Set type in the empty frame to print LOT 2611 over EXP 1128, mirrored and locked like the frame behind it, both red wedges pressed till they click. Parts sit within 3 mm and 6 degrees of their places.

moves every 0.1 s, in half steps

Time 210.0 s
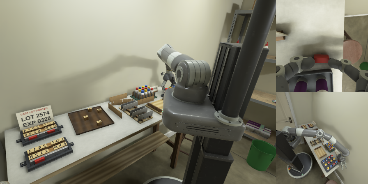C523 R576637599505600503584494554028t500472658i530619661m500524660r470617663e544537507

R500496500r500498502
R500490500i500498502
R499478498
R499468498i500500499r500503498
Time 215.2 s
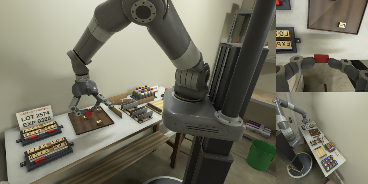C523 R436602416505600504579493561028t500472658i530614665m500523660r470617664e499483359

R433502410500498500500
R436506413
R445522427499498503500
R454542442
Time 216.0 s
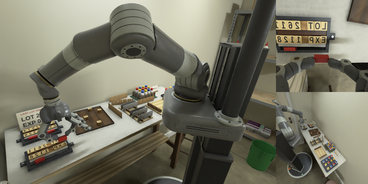C523 R416620389505600504577493563028t500472658i530614665m500523660r470617664e492504350

R486556485
R492536493
R496516497
hold
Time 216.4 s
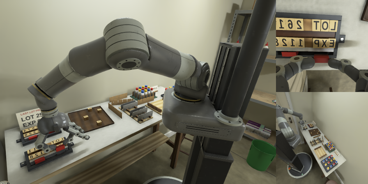C523 R414629387505600504577494564028t500472658i530614665m500523660r470617664e489510349

hold
R502506504500498500500
R505512506
R504514505
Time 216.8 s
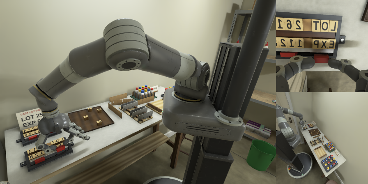C523 R414630387505600504576494564028t500472658i530614665m500523660r470617664e489511349

R501512502
R498508501
R497502504
hold
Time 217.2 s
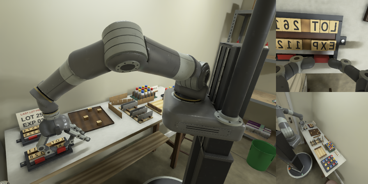C523 R414632387505600504576494564028t500472658i530614665m500523660r470617664e488512349

R497500504
R496504502505500496500
R497508499509500491500
R496510497510500489500
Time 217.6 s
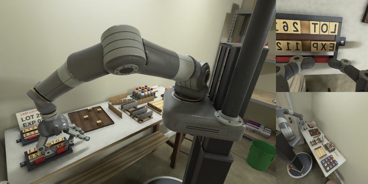C523 R414633388508599508576489564028t500472658i530614665m500523660r470617664e487515349

R496510497509500487500
R496506495
R496502495
R499500498495500504500
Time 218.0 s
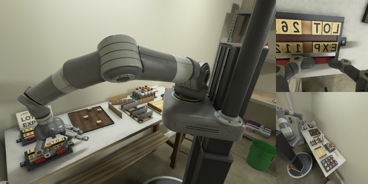C523 R413634387514598512575482564028t500472658i530614665m500523660r470617664e485519349

R503502501492500511500
R504502503491500513500
R504500503490500511500
R504502503
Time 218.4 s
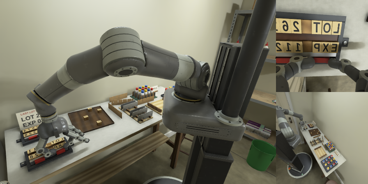C523 R413635387507600506576491564028t500472658i530614665m500523660r470617664e487514349

hold
R503502501
hold
hold
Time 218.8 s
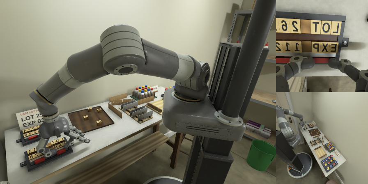C523 R414635387505600504576493564028t500472658i530614665m500523660r470617664e487514350

hold
Rt500501500m500499500r500501499
Rt500500501m500499500r500501500
Rt500498500m500502500
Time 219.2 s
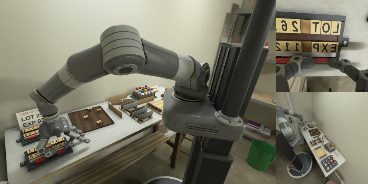C523 R414635387505600504576493564028t500472658i530614665m500523660r470616664e487514350

Rt500497500m500503500r500501499
Rt500496500m500505500
Ri500503498m500504500r500502498
Rm500503500
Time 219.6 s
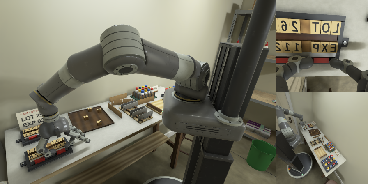C523 R414635387505600504576493564036t500469658i530616664m500528660r470617663e487514350

Rt500499500
Rr500499501
Ri500502499r500500501
Ri500504497r500504497
R500498500t500501500i500505496r500505496
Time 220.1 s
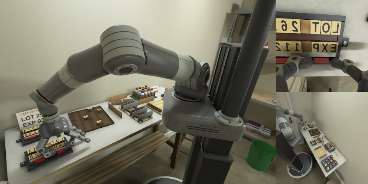C523 R414635387505600504576493564038t500468658i530619662m500529660r470619662e487514350

R500488500i500505496r500505496
R500472500499500503500r500503497
R500464500i500502498
R500464500r500502498
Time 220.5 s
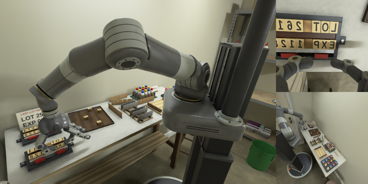C523 R414629387504600504576494564037t500469658i530623658m500529660r470621660e488510350

R500476500500498500500r500505496
Ri500503497
R500498500r500502498
hold
hold
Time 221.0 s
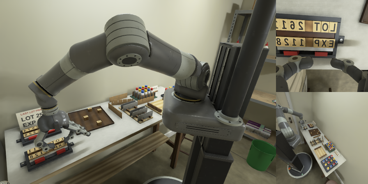C523 R413627387504600504576495565037t500469658i530622660m500529660r470624657e489508350

Rt500514505m500492504
Rt500513507i500504496
Rt500515506m500492503
Rt500518502m500492503
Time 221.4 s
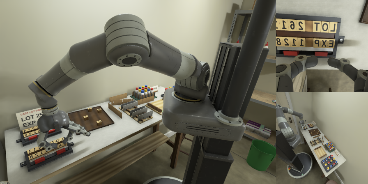C523 R413627387504600504576495565018t500480664i530622660m500522664r470624657e489508350

Rt500515500m500491502
Rt500510500m500491502
Rt500504501m500491502
Rt500501502m500491502
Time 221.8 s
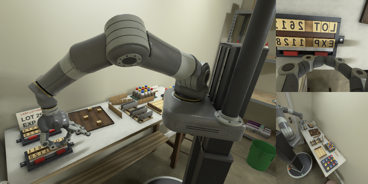C523 R413627387504600504576495565000t500493666i530622660m500513668r470624657e489508350

Rt500501502m500491502
Rt500501502m500493502
Rt500501501m500496502
Rt500500501m500499503
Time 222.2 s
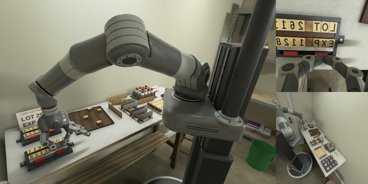C523 R413627387504600504576495565000t500491670i530622660m500511674r470624657e489508350

Rt500498503m500500504
R500502500t500496504m500502503
R502504499t500495504m500501502
R502508499t500497503
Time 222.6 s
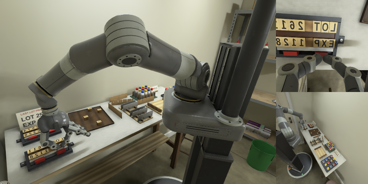C523 R413627387504600504576495565002t500487674i530622660m500512678r470624657e489508350

R500510500498502501500
R500514500
R500514500500500500500
R500516500
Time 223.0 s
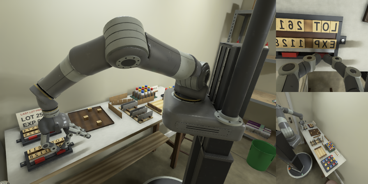C523 R413629387503600503576495565003t500486676i530622660m500513678r470624657e488509350

R501522502e496520495
R502528504t500498501
R504532503t500497501
R504532503t500495503
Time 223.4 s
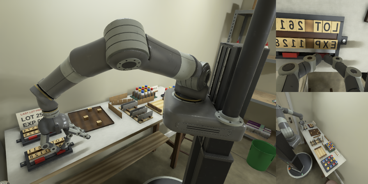C523 R413630387503600503576496565003t500487675i530622660m500513678r470624657e488511350

R504528503t500494503m500498501
R504512503t500493504m500497501
R504496503t500492505m500496502
R501484502
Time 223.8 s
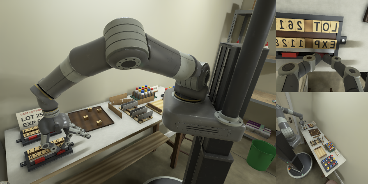C523 R414629387503600503576496565003t500484676i530622660m500511679r470624657e489510350

R500476500t500501499i500501499m500501499
R500482500
hold
Rm500502500
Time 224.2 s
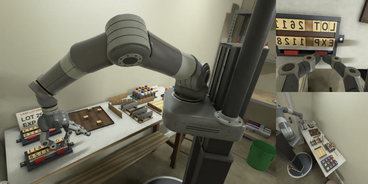C523 R414626387504600503576495565003t500485676i530620661m500512678r470624657e490508350

hold
R499500498
R488500488
R473500475
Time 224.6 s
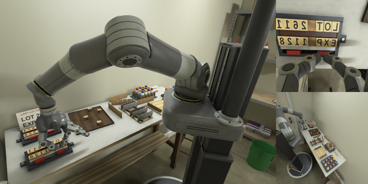C523 R412626385504600504576495565004t500486675i530620661m500513678r470624657e489509350

R455502462
R443502450
R444506452
R455510462
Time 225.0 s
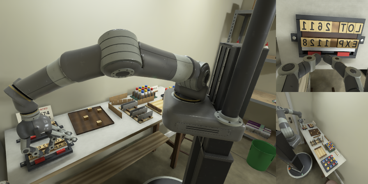C523 R400627375504600504576494565004t500486675i530620661m500513678r470624657e485516351

R474516477
R489520492
R497520499
R501518502t500499501
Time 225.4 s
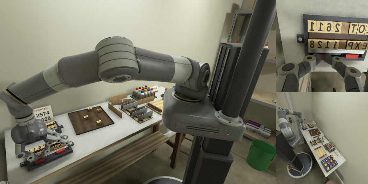C523 R397630373504600503576495565003t500487675i530620661m500513678r470624657e483520352

R501524502m500499500
R503528501t500496503
R504530503t500494504m500498500
Rt500491505m500497500
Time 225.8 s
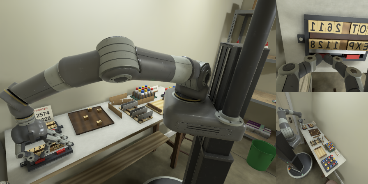C523 R397630373503600503576496565003t500488675i530620661m500514678r470624657e483521352

R504520503t500489506m500495500
R504504503t500487507m500494500
R504482503t500485506m500498499
R500460500t500485505m500502500
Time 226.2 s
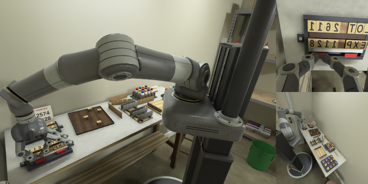C523 R397627373504600503576495565008t500477680i530620661m500509678r470624657e483519352

R500454500t500497499e509482496
R503464501t500507496
R501484502t500510496m500502500
Rt500508497m500501500
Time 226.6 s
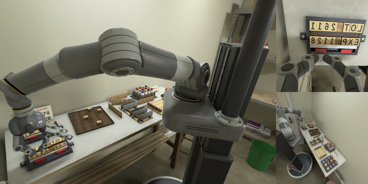C523 R397621373504600503576495565008t500480678i530620661m500512678r470624657e485515351

hold
hold
R506494508t500462500i500505496m500543500
R513486518t500450499m500551500
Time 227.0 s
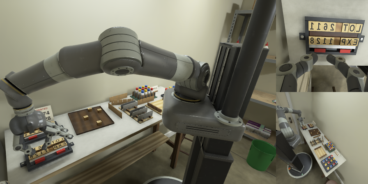C523 R398620375504600504576495565042t500468678i530622660m500533680r470624657e485515351

R525474533498500501500t500450499m500551499
R533466546497500504500t500462498m500536498
R537460553497500504500t500465498m500530499
R539458554m500521499
